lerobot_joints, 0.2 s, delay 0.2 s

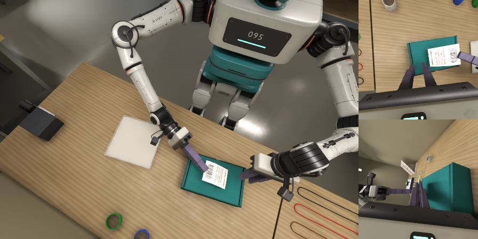R joints 90 37 -127 92 -111 -25 -82, 571 1 160, 43 88 -22, 3 -26 -97, 0. L joints 70 35 -59 90 72 -96 53, 545 160 161, 15 -16 -98, 7 -98 17, 27. Torso joints 362. Base. Camera 708 -65 809, -40 -13 -91, -37 93 3
{"right_j1.pos": 90.3, "right_j2.pos": 36.6, "right_j3.pos": -126.8, "right_j4.pos": 92.0, "right_j5.pos": -110.7, "right_j6.pos": -25.0, "right_j7.pos": -82.0, "right_grip.pos": 0, "left_j1.pos": 69.6, "left_j2.pos": 34.6, "left_j3.pos": -58.9, "left_j4.pos": 90.5, "left_j5.pos": 72.1, "left_j6.pos": -95.7, "left_j7.pos": 52.8, "left_grip.pos": 21, "t1.pos": 362.0, "forward.pos": 0.0, "left.pos": 0.0, "turn_left.pos": 0.0}

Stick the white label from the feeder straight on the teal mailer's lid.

{"right_j1.pos": 86.6, "right_j2.pos": 33.0, "right_j3.pos": -125.9, "right_j4.pos": 88.3, "right_j5.pos": -110.0, "right_j6.pos": -21.2, "right_j7.pos": -85.7, "right_grip.pos": 0, "left_j1.pos": 73.9, "left_j2.pos": 19.2, "left_j3.pos": -64.9, "left_j4.pos": 72.8, "left_j5.pos": 68.7, "left_j6.pos": -99.8, "left_j7.pos": 52.5, "left_grip.pos": 21, "t1.pos": 362.0, "forward.pos": 0.0, "left.pos": 0.0, "turn_left.pos": 0.0}
